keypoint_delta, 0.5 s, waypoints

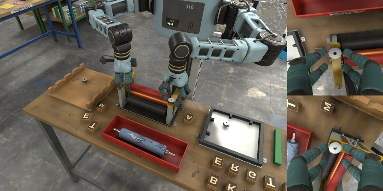R -84 509 633, 0 100 0, 9 0 100, 32, tips 19 -24 131, 19 24 131, -19 23 130, -19 -23 130. L 112 510 548, 0 100 0, -84 0 55, 32, tips 18 24 131, 19 -24 131, -19 -23 131, -19 23 131. Base. Camera 1469, -1 67 74, 100 1 0

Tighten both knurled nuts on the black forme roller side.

R500500505517500498484500505t500500500i500501500m500501500r500500500 L495500503497499484501499515t500501500i500500500m500499500r500500500
